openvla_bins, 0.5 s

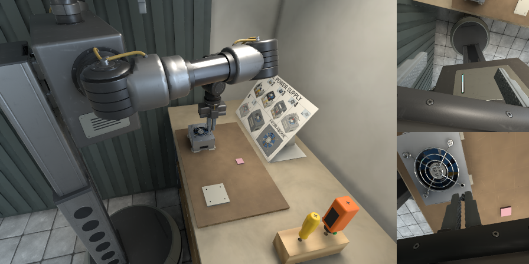R 56 -20 962, -1 79 61, 98 -13 17, 8. L -177 -401 685, -1 79 62, 20 61 -77, 110. Base. Camera 703, 1 -79 -62

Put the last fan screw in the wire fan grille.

127 125 132 128 128 128 12 128 128 128 128 128 128 255 128 128 128
